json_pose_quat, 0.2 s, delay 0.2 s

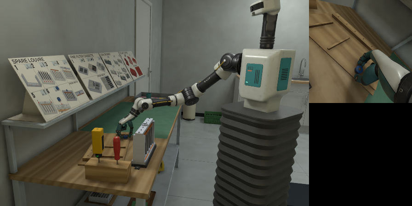R 466 -575 31, 4 13 -99, 94 -34 0, 35, tips 15 22 124, 23 73 125, 6 72 124, -10 41 65, -21 39 59. Base. Camera 1118 667 580, -56 -80 -23, -82 57 2
{"arm": {"position": [0.466, -0.575, 0.031], "rotation": [0.042, -0.816, -0.574, -0.056], "gripper": 0.035, "thumb": [0.015, 0.022, 0.124], "index": [0.023, 0.073, 0.125], "middle": [0.006, 0.072, 0.124], "ring": [-0.010, 0.041, 0.065], "little": [-0.021, 0.039, 0.059]}, "base": [0.000, 0.000, 0.000]}

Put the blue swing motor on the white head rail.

{"arm": {"gripper": 0.030, "thumb": [0.015, 0.024, 0.124], "index": [0.024, 0.069, 0.125], "middle": [0.006, 0.069, 0.125], "ring": [-0.010, 0.041, 0.066], "little": [-0.021, 0.039, 0.060]}}
